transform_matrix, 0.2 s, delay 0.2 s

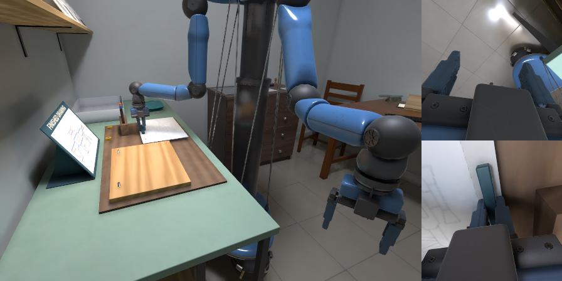R 249 -483 38, 0 0 -100, 86 -50 0, 15. L 467 553 115, 0 0 -100, 0 -100 0, 94. Base. Camera 922 507 481, -73 -54 -41, -60 80 1
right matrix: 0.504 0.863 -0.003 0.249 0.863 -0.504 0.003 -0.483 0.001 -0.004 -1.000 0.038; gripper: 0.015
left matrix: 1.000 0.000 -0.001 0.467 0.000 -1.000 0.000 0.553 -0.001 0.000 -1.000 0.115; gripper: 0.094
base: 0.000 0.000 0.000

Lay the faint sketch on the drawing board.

right matrix: 0.505 0.863 -0.002 0.274 0.863 -0.505 0.001 -0.460 0.000 -0.002 -1.000 0.073; gripper: 0.000
left matrix: 1.000 0.000 0.000 0.467 0.000 -1.000 0.000 0.553 0.000 0.000 -1.000 0.115
